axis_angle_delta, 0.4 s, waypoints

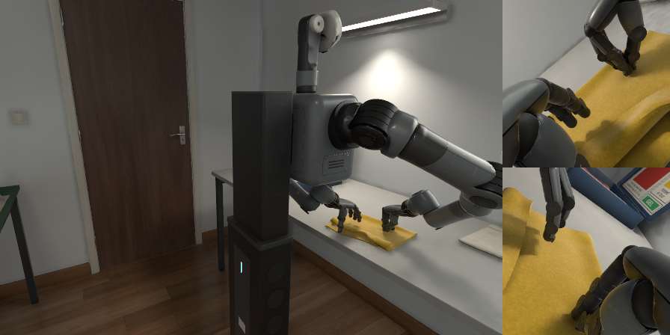R 475 -27 22, 5 19 -98, 29 94 20, 0, tips 15 45 122, 24 50 125, 6 49 124, -13 47 121. L 360 68 30, 24 0 -97, -97 -4 -24, 87, tips 18 5 124, 28 -99 124, 6 -99 124, -17 -99 121. Base. Camera -527 -699 561, 47 84 -26, 87 -49 0

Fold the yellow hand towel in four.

right position: 0.1 0.1 -0.4; thumb: 0.6 2.7 -1.4; index: -0.2 -2.0 -0.9; middle: 0.0 -0.8 -0.4; ring: 0.0 0.0 0.0
left position: 0.0 0.1 -0.4; rotation: 0.48 -0.87 0.10 0.4; gripper: 8.9; thumb: -0.1 0.2 -0.1; index: 0.0 0.0 0.0; middle: 0.0 0.0 0.0; ring: 0.0 0.1 0.0
base: 0.0 0.0 0.0
